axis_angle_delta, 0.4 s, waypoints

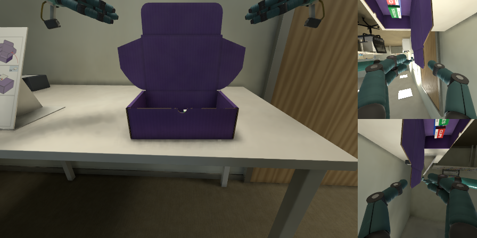R 643 -188 284, 23 90 -37, -97 19 -13, 42, tips 0 -30 145, 12 29 146, -12 29 146. L 643 173 284, 22 -91 -36, 97 18 13, 44, tips 0 31 145, 12 -30 146, -12 -30 146. Base. Head 0 24. Camera 193 0 200, 91 0 -41, 0 -100 0

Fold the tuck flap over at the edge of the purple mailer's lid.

right position: 3.8 2.1 0.4; rotation: 0.96 0.05 -0.28 12.4; gripper: 4.2; thumb: 0.0 0.0 0.0; index: 0.0 0.0 0.0; middle: 0.0 0.1 0.0
left position: 3.8 -2.1 0.3; rotation: -0.96 0.06 0.28 12.0; gripper: 4.2; thumb: 0.0 -0.1 0.0; index: 0.0 0.1 0.0; middle: 0.0 0.0 0.0
base: 0.0 0.0 0.0
